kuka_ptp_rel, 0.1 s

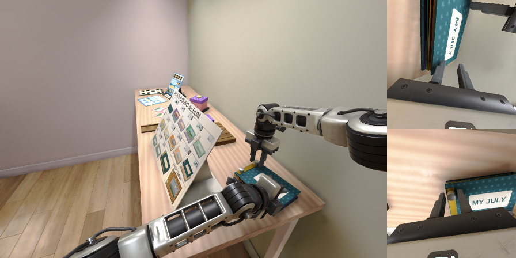R joints 92 27 -117 42 -69 74 71, 598 -305 848, -1 0 -100, -86 -50 1, 29. L joints 46 -12 -73 70 -148 34 100, 432 -300 857, 35 -82 -46, 18 -42 89, 30. Torso joints 378. Base. Camera 130 -8 1276, 87 -8 -49, -9 -100 0

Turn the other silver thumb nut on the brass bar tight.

R: PTP_REL {A1 -0.35, A2 0.00, A3 0.98, A4 -0.28, A5 -0.82, A6 0.38, A7 -11.58}
L: GRIP(30.4)
